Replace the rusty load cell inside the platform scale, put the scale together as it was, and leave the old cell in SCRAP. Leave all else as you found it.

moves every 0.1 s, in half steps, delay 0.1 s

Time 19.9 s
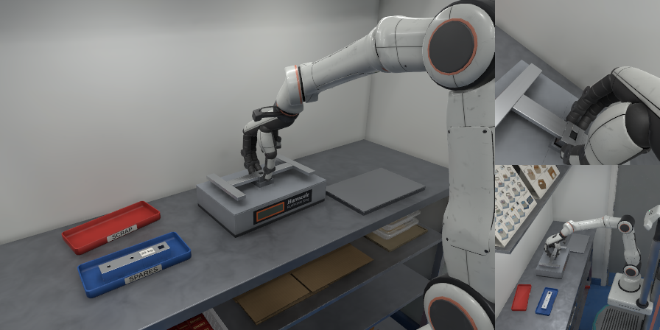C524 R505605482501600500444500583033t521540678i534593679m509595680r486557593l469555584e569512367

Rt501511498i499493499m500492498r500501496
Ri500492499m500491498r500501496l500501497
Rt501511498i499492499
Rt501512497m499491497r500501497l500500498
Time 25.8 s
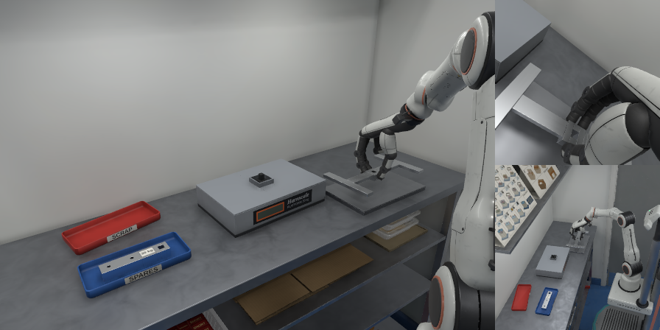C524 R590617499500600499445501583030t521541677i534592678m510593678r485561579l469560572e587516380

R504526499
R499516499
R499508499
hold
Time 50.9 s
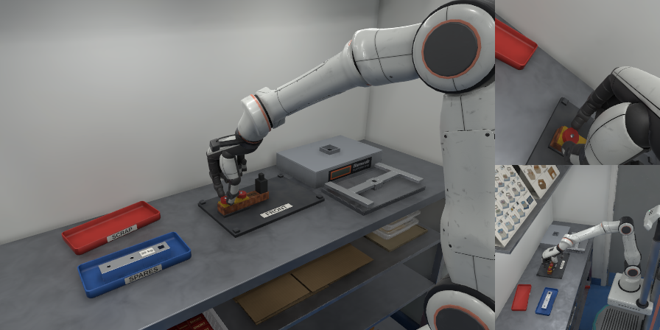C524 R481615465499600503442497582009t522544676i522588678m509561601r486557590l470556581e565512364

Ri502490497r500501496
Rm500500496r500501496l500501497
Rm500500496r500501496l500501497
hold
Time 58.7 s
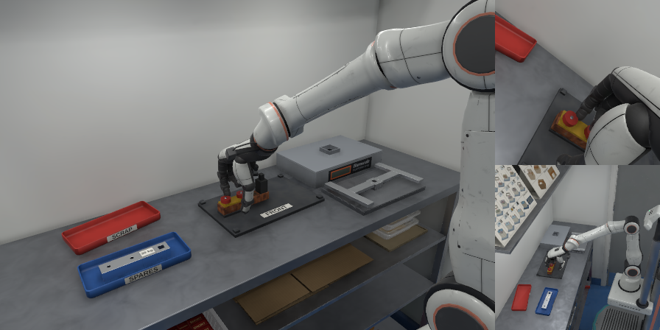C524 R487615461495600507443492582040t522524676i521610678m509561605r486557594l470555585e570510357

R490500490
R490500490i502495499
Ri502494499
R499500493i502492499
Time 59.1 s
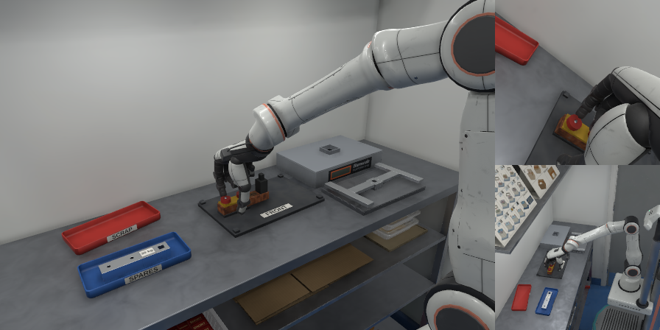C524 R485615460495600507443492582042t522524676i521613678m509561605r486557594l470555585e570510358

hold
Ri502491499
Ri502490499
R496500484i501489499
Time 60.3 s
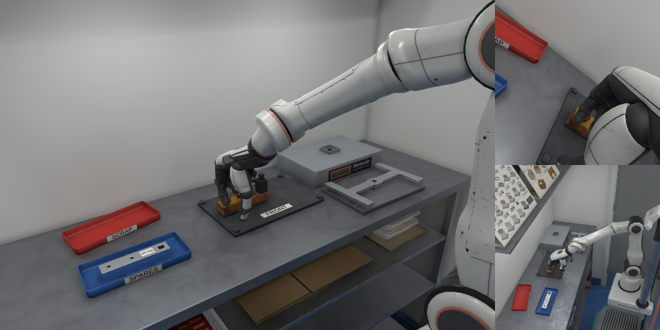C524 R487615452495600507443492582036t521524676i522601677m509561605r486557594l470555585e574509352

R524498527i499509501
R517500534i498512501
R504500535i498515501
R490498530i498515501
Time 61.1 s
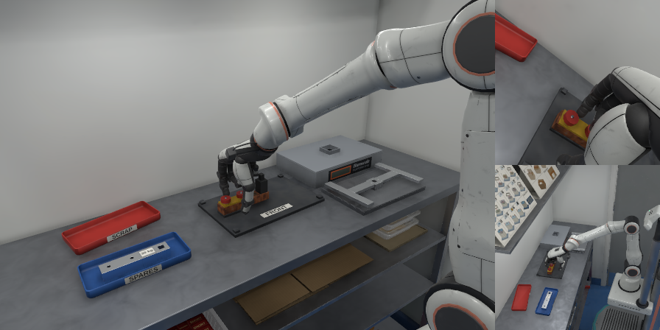C524 R487616460495600506443492582043t522524676i520617678m509561605r486557594l470555585e570510357

R477498472i501492499
R489498466i501491499
R500500466i502490499
R514500472i501489500
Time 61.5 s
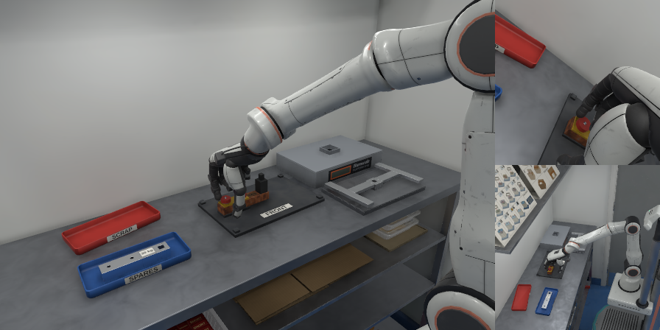C524 R482615455495600507443492582042t521524676i521614678m509561605r486557594l470555585e570510356

R524500482
R530500496i500493500
R534500508i499497500
R535500521i498501500
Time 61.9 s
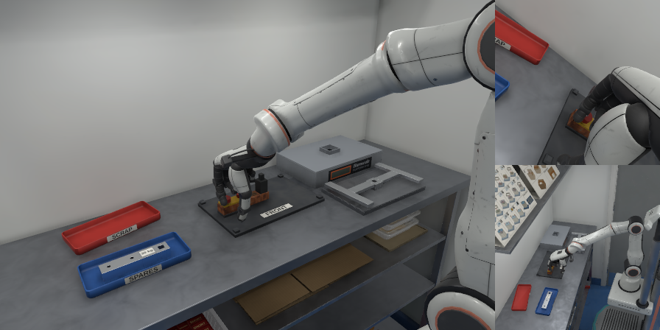C524 R486615452495600507442491581036t522524676i523602678m509561605r486557594l470555585e573509352

R530500530i498505500
R517498534i498508500
R506498534i498511501
R494498528i498513501
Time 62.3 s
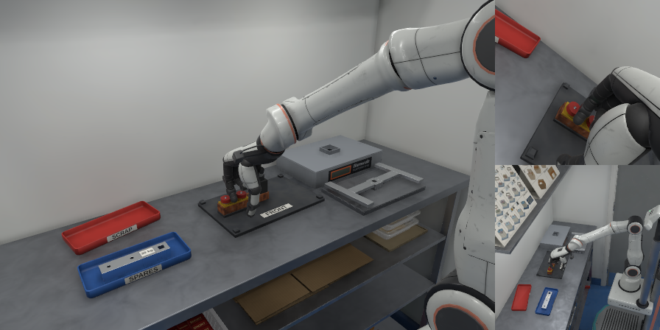C524 R491616457495600506443492582035t521524676i522600677m509561605r486557594l470555585e573510353

R482500518i499513501
R475500506i500509500
R470498490
R473498479i501501500
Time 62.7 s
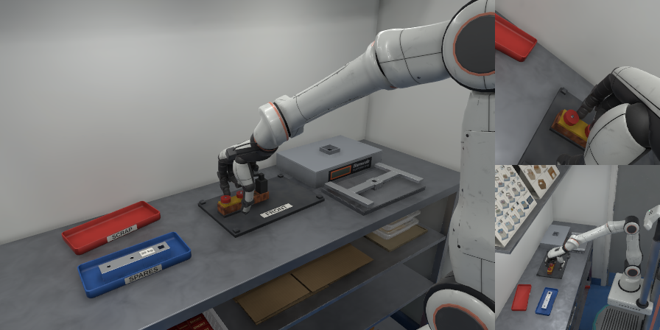C524 R487616460495600506443492582042t522524676i520614678m509561605r486557594l470555585e570510357

R480498472i501498501
R489500466i501495501
R499498467i501492500
R513498473i501490500
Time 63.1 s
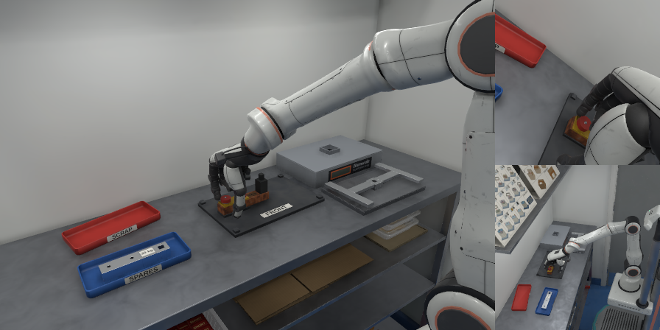C524 R482616454495600507443492582044t521524676i521617679m509561605r486557594l470555585e570510356

R523500483i501492500
R530500496i500492499
R535500510i499494499
R537500523
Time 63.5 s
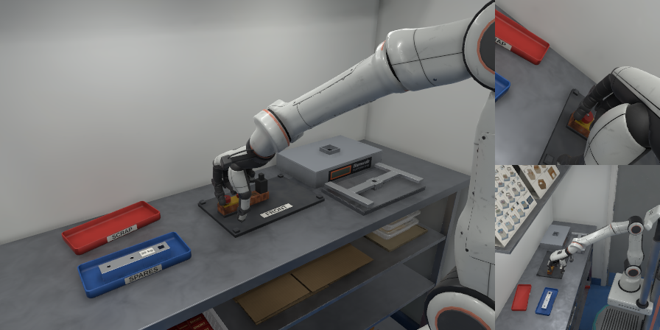C524 R486615451495600507442491581038t522524676i524605678m509561605r486557594l470555585e573509352

R531498534i497503500
R518498535i497507501
R507500535i498511501
R493498530i498513501
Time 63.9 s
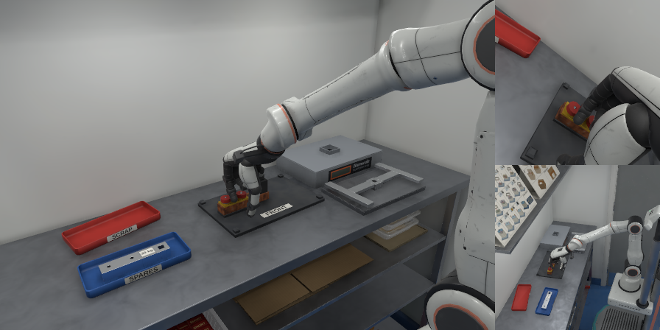C524 R491616457495600506443492581035t521524676i521600677m509561605r486557594l470555585e573510353

R482498518i499512501
R475498503i500509501
R472500492
R473498482i501501500
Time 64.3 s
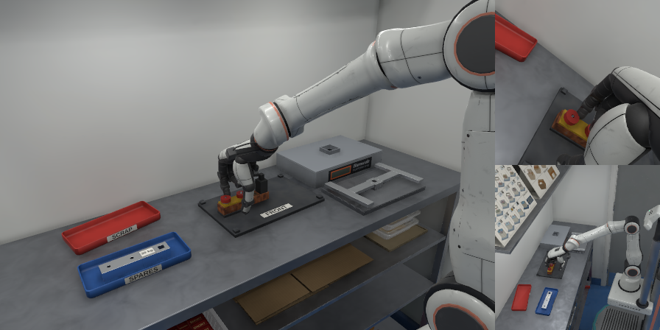C524 R487616460495600506443492582042t522524676i520615678m509561605r486557594l470555585e571510357

R477498472i502497500
R487498465i501495500
R500500466i501492500
R511500475i501491499
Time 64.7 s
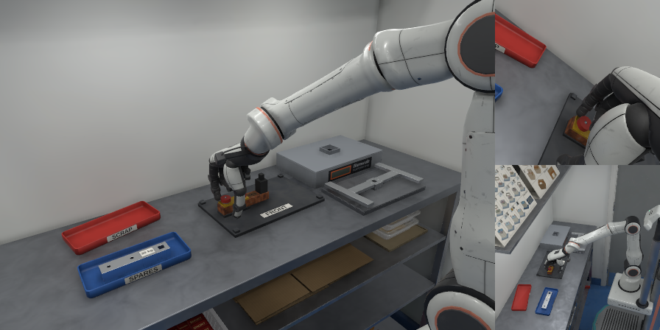C524 R482615454495600507443492582044t521524676i521617678m509561605r486557594l470555585e570510356

R521500484i501490499
R531498497i500492499
R535498510i499494500
R537498523
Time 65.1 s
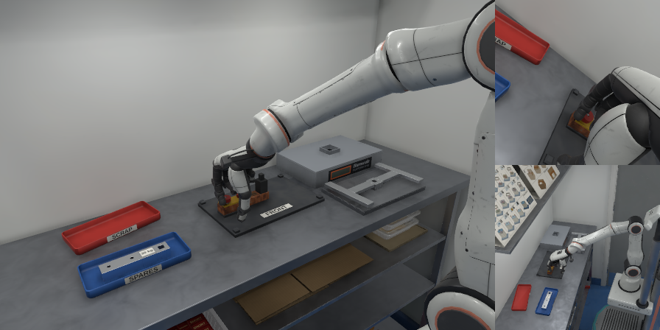C524 R485616451495600507442492581039t521524676i524607678m509561605r486557594l470555585e573510352

R533498532i497503500
R520498537i498507501
R507500535i498510501
R493500527i498512501
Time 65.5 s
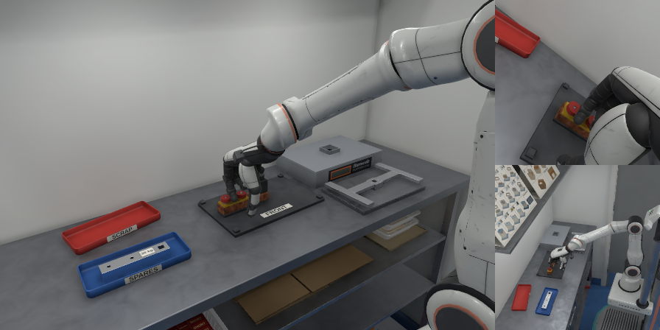C524 R491615457495600506443492581035t521524676i522599677m509561605r486557594l470555585e573510353

R482500518i499513501
R475498506i499510501
R470498493
R479498490i501501500
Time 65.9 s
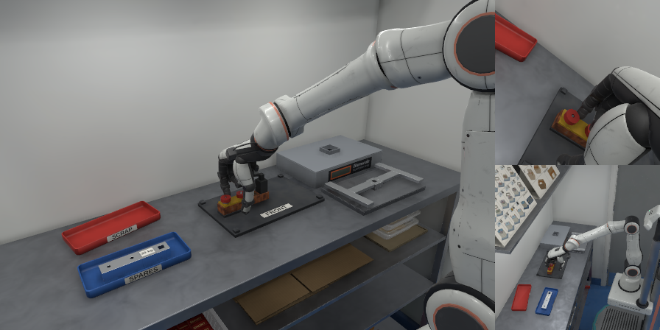C524 R487616460495600506443492582042t522524676i519615678m509561605r486557594l470555585e571510357

Ri502498500
R500498497i502496500
Ri502494500
Ri501493499
R500498494i501492499
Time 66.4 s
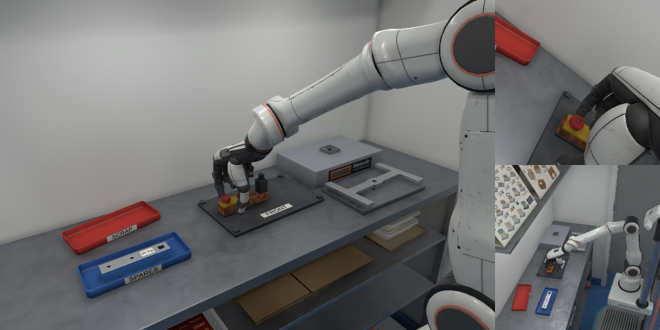C524 R484616459495600507443492582043t521524676i521615678m509561605r486557594l470555585e570510358

R493500482i501491499
R489498469i501491500
R496498465i501489500
R506500469i500488499
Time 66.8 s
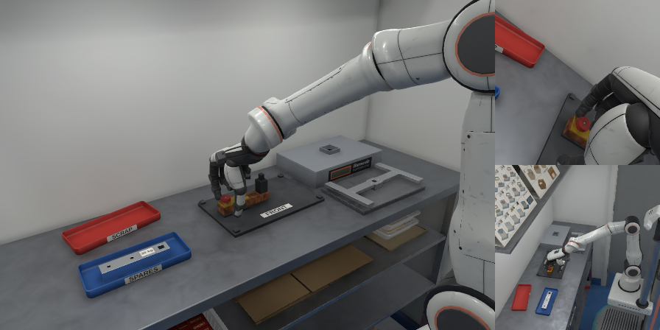C524 R483616456495600507443492582043t521524676i522615678m509561605r486557594l470555585e570510356

R518500479i500490499
R527498490
R531498503i499499500
R535498516i498501500
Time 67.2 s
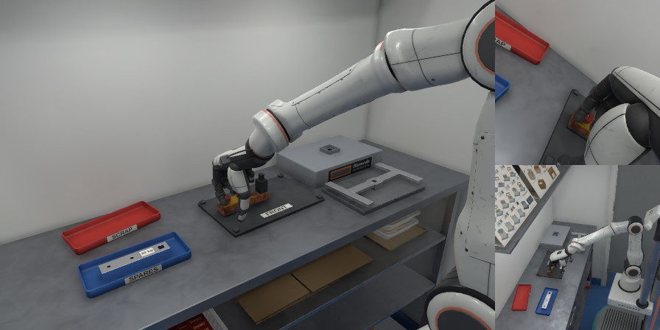C524 R485616451495600507443492581037t522524676i523603677m509561605r486557594l470555585e573510353

R533498527i498504500
R524498532i498507501
R511500534i498510501
R500500531i498512501
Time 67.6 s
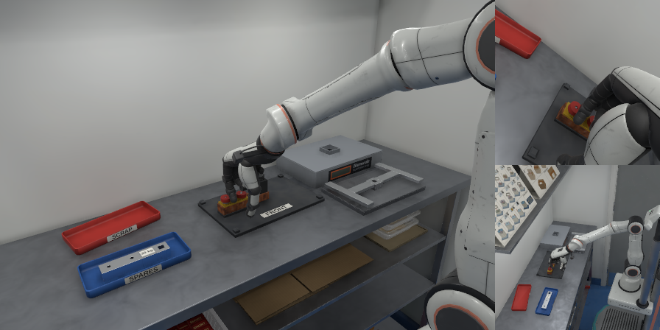C524 R491615456495600506443492581035t521524676i522599677m509561605r486557594l470555585e574509353

R486500523i499513501
R477500511i500509501
R473498499i501504501
R472498486i501499500
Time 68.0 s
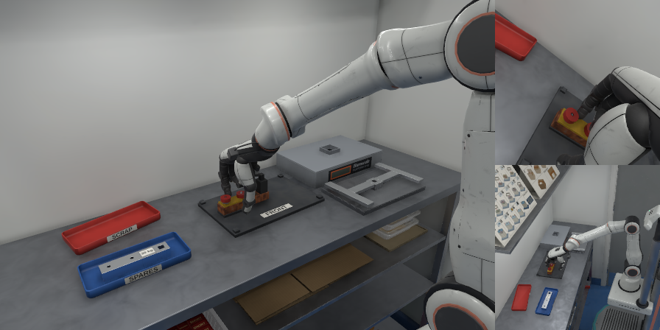C524 R487616460495600506443492582042t522524676i520613678m509561605r486557594l470555585e571510357

R477498475i501496500
R484498467i501494500
R494498466i501492499
R507500470i500491499
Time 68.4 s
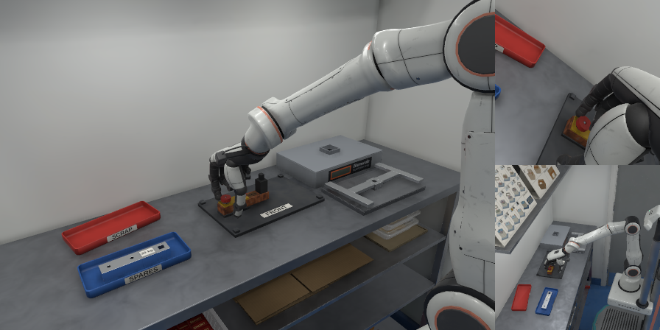C524 R482615455495600507443492582043t521524676i522615679m509561605r486557594l470555585e570510356

R518500479i500492499
R525498491i499496500
R531498503i499499500
R533498516i499503500
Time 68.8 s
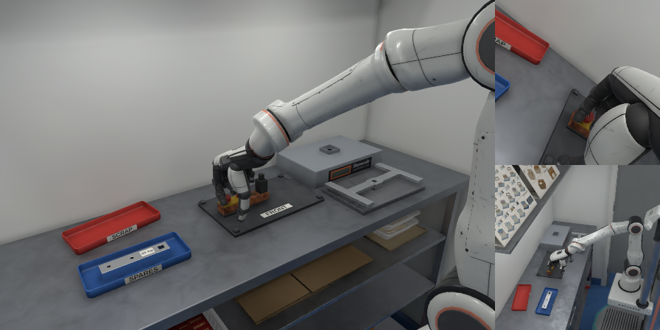C524 R485616451495600507443492581037t522524676i523604677m509561605r486557594l470555585e573510353

R530498527i499506501
R523500534i498508501
R510500535i498511501
R497500531i499513501
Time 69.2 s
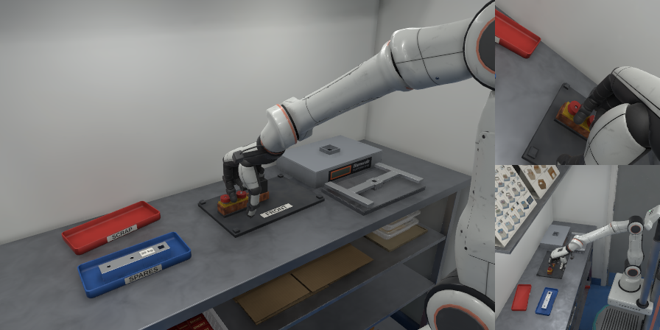C524 R491615457495600507443492582036t521524676i521601677m509561605r486557594l470555585e574509353

R486500520i500510501
R479500510i500505501
R475498497i501499500
R476498490i501496499
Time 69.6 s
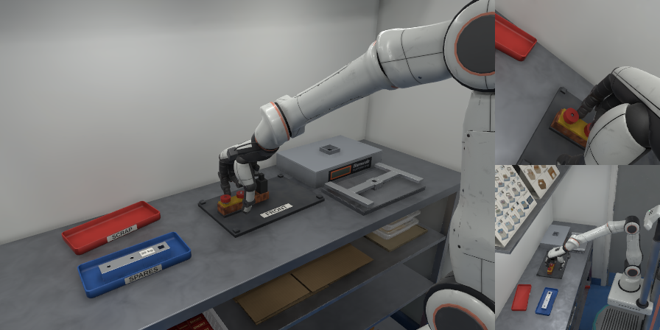C524 R487616460495600506443492582042t522524676i520614679m509561605r486557594l470555585e571510357

R486498492i501494499
Ri501493500
Ri501492500
Ri501492500
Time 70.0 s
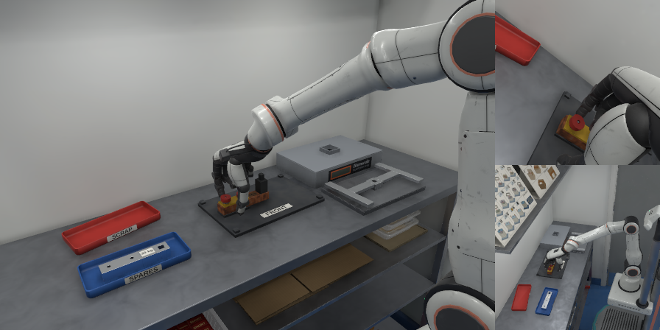C524 R484616459495600507443492582042t521524676i521614678m509561605r486557594l470555585e570510358

Rt500501501i501497500
R497498506t500507501i500499500
R490496516497500500500t500512500i500500499
R486494523494500497500t500502499i500497499
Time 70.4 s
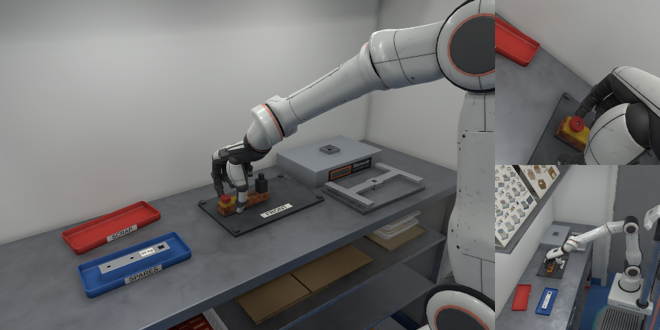C524 R483616460495600506443492582038t522528677i521613678m509561605r486557594l470555585e569510358

R484492524493500496500t500504499i500492500m500500498r500500498l500500498
R489494517t500499500i500500501m499500501r501500500l500500499
R497496506499500499500t500503500i500497500l500500501
Rt500503500i500493500r500500501l500500501
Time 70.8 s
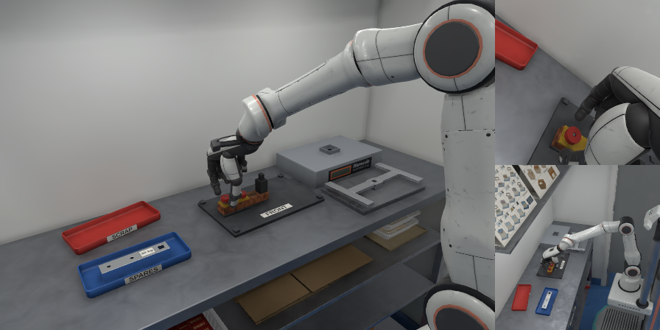C524 R481615464498600502443497582032t522532676i521609678m509561605r486557593l470555584e565512364

Ri500488500
Rt500504500i500488500
Rt500508500i500487500
Rt500509500i500487500
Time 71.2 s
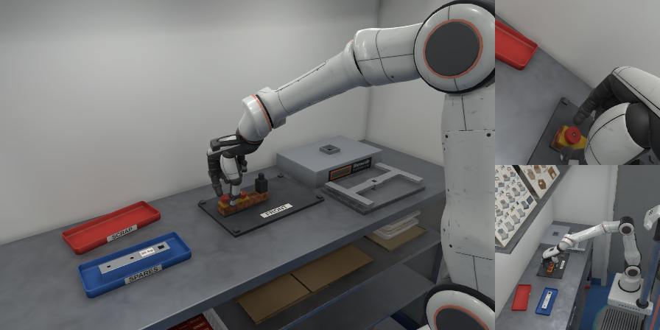C524 R481615464498600502443497582021t521537676i522597678m508561606r486557594l469555585e565512364

Rt500510500i500493500
Rt500498500i500498499
Rt500501499i501494498m500500498r500500499l501500499
Rt501507497i502488496m500499495r500500496l501501496
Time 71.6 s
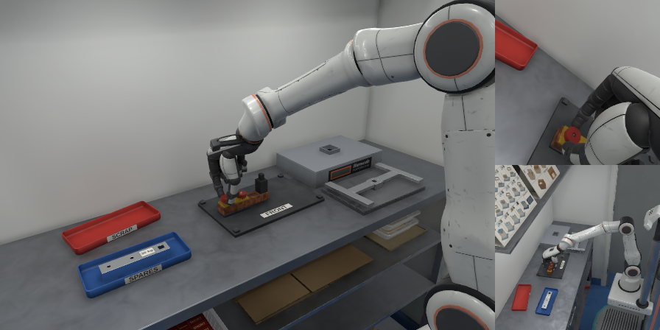C524 R481615464498600502443497582012t521543677i522590678m508562606r486557594l469555585e565512364

Rt501512497i502484496m500499495
Rm500500495r500500496l501501496
Rt501511497i502485496m500500495r500500496l501501497
Rm500500496r500500496l501501497
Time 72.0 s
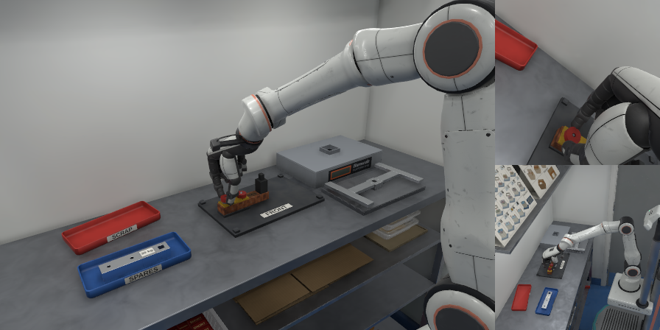C524 R481615465498600502443497582009t522545676i522588678m509561600r486557589l470557580e565512364

Rm500500496r500501496l500501497
Rm500500496r500501496l500500497
Rm500500496r500501496l500501497
R503496497m500500496r499501496l500501497
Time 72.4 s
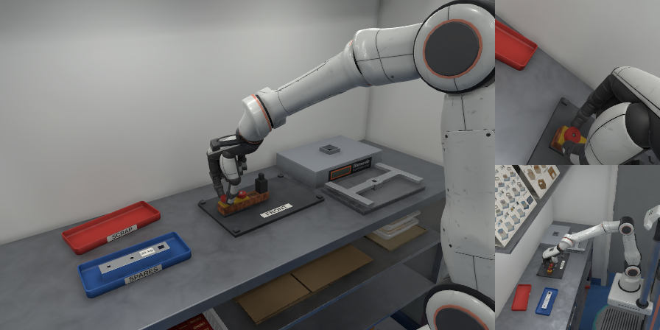C524 R481615465498600502443497582009t522545676i522588678m509562594r486558584l470558576e565512364

R503494497
R504494499m500501497r499502498l500501498
R504494499
R501492499t500511497m500502498r500502499
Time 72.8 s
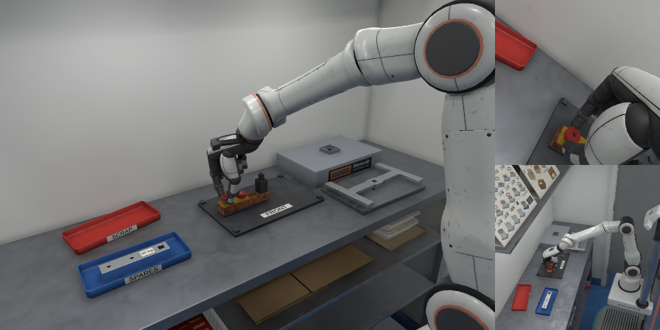C524 R481614465498600502443497582009t522545676i522588678m509562591r486559581l469559573e565512364

R501490499
R501490499
R503490497
R503488497
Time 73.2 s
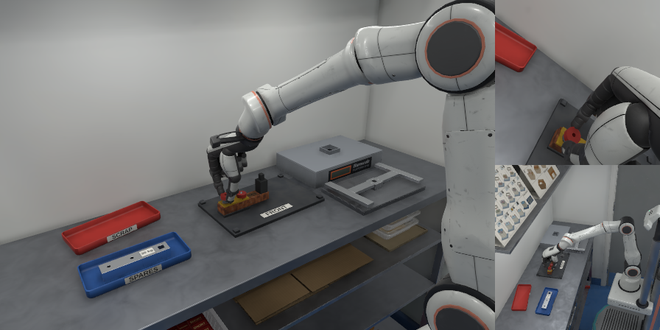C524 R481613465498600502443497582010t522545676i522588678m509564589r486560580l469559572e565512363

R501486499
hold
R503494500t499508498i501488496r500501499
Rt499503499i500493498
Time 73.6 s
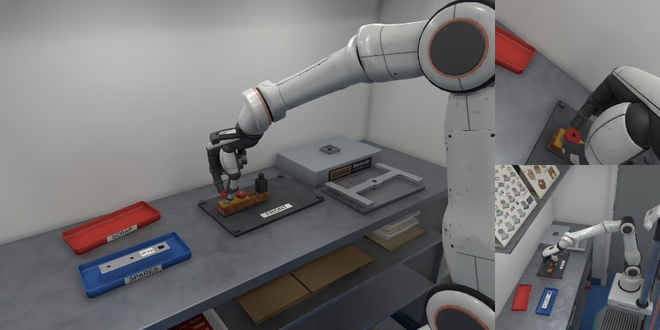C524 R481611464498600502443497582010t522544676i522588678m509564589r486560580l469559572e566511363

hold
Ri501495499m500500501r499500500
R501488499
R501474499r500500501
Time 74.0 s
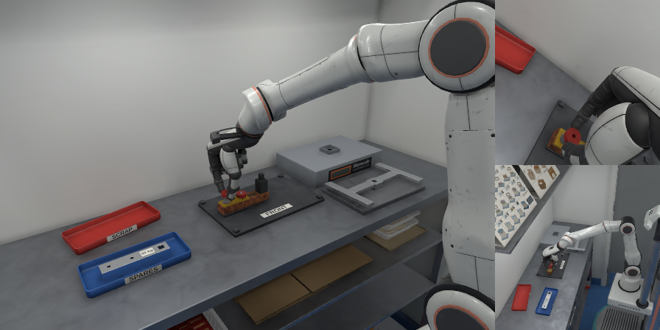C524 R481611464498600502443497582012t521542676i522587678m509564589r486561580l469559572e566511363

R508458503
R518452510
R538454527
R562462542
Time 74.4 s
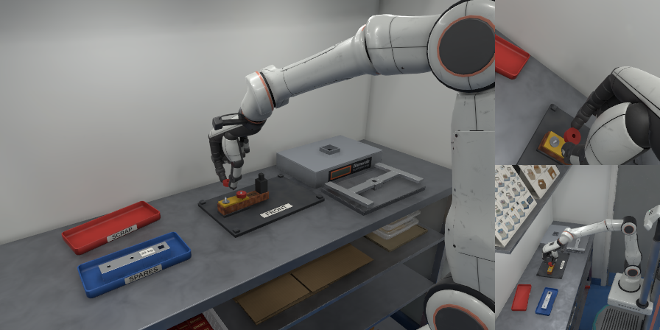C524 R483602466498600502443497582012t521543676i522588678m509564589r486561580l469559572e568511361

R578480552t501507499i501492498
R584492558t501508499i501491498r499500499
R586502561t501510498i501489497
R586502561t501511497i502488496
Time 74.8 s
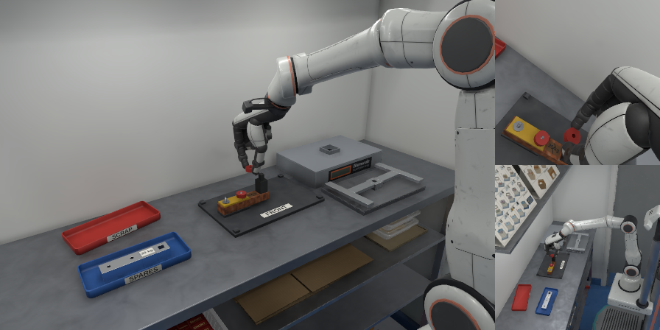C524 R500598478498600502443497582011t522543676i522587678m509564589r486561580l469559572e570511362

R585504559t500513497i502487496r500501499
R584508555501500499500i502486496
R572512549m500500499
R557518537t501513496
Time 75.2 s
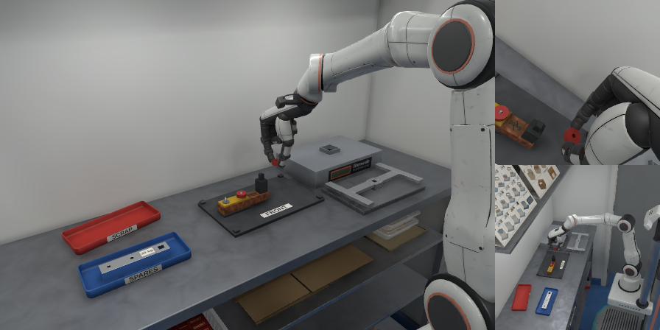C524 R516600490498600502442497582010t522543676i522587678m509564589r486561580l469559572e572512368

R542526528
R534536523
R525542517
R517548508
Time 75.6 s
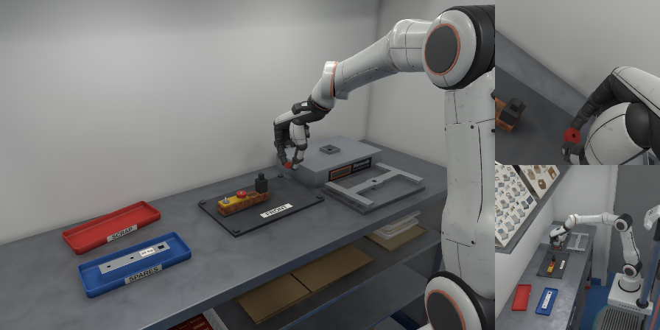C524 R526606497498600502442497582010t522544676i522587678m509564589r486561579l469559572e572514374

R510550504
R504550501t500512497i502487496
R501544499t500508498i502491497
R500538497t500504499i501494498
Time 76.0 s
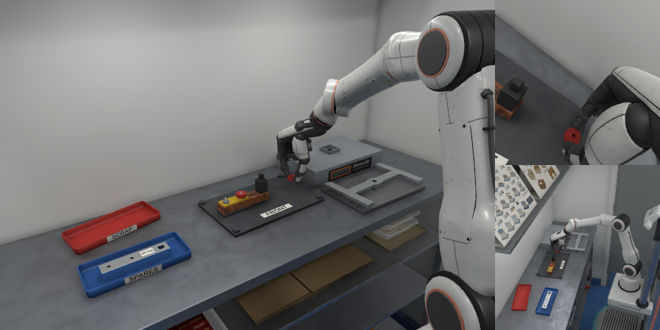C524 R528618499498600502442497582010t522544676i522587678m509564589r486561579l469559572e572515379

R500528497m500500501
R501516499t500505499r500500501
R501506499t500506499
hold
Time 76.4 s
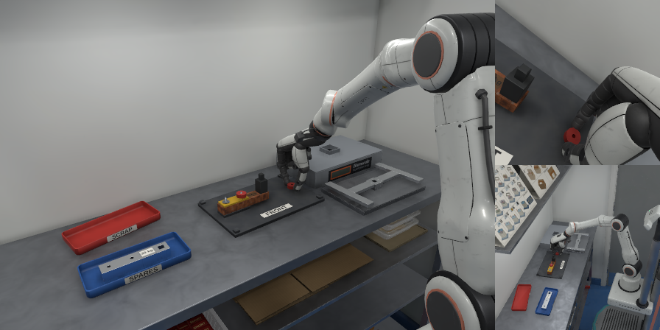C524 R528624499498600502442497582011t521542676i522587678m509564589r486561580l469559572e572516381

Rm500500501l501499501
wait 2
Rt500503499i500497499l500501500
Rt500499500i500501500m500500499
hold
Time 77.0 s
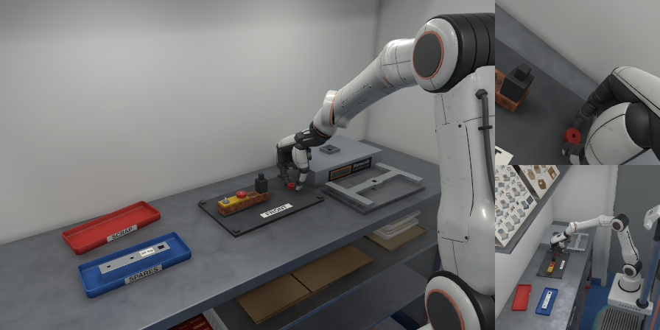C524 R528624499498600502442497582012t521543676i522588678m509563590r486561581l469559573e572516381

Rt500498500i500501500
Rt500497500i500502500
Rt500495500i500504500
Rt500493501i499506500m500497505r500499502l501497503
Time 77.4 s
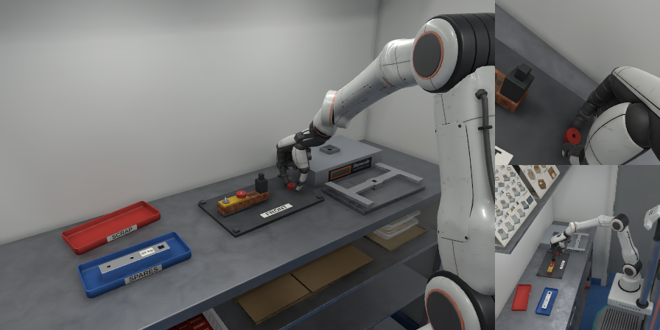C524 R528624499498600502443497582014t521541676i522590678m509563589r486561581l469560573e572516381

Rt500493501m500498510r500495506l500498504
Rt500494501m500499507r500498505l501497508
Rt500495501m500500504r500499503l501500505
Rm500500503r500500503l501500504
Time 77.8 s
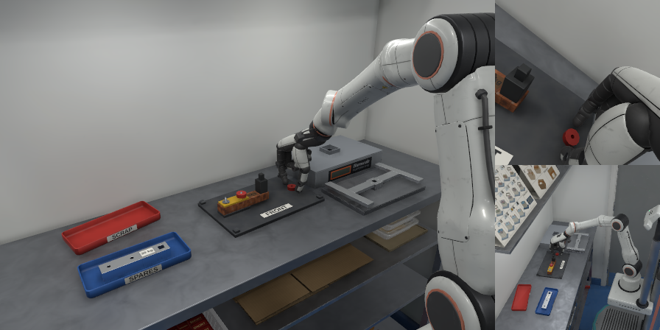C524 R528624499498600502443497582022t521536677i521596678m509561597r486558586l469556579e572516381

Rr500500503l500500502
R500488497t500497500m500500503r500500503l500500502
R500470497m499500503r500500503l500500502
R501454499t500502500m499500503r500500503
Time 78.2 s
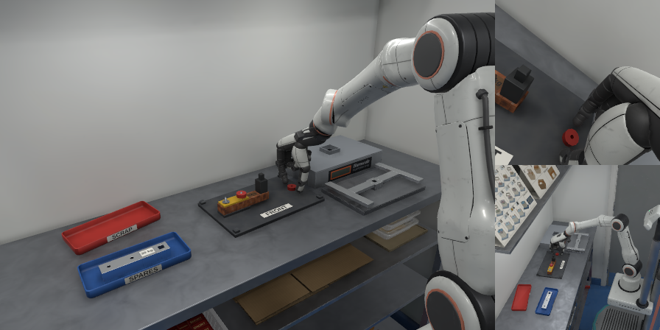C524 R528622498498600502443497582025t521532677i521596678m509560600r486558590l469556582e572516381

R501450499t500504500m500500503r500500503l501499501
R497450494t500504500m500501503l501499501
R492444492t500501500i500501500
R477438477501498501500t500494500i500507500m500501502
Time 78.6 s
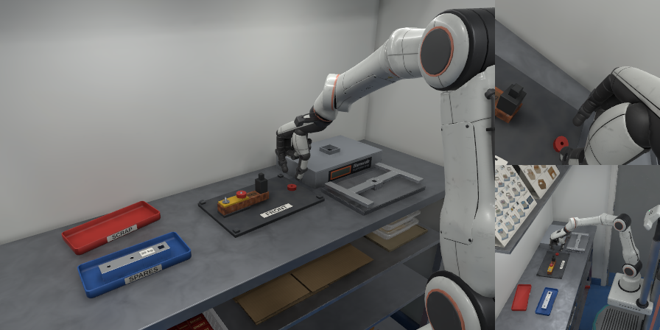C524 R527612498498600502443497582021t521536677i521597678m509561604r486558593l470556584e572515377

R460438460t500488500i500512500m500501502
R443448446501500501500
R426464435501500501500
R421478429503500503500
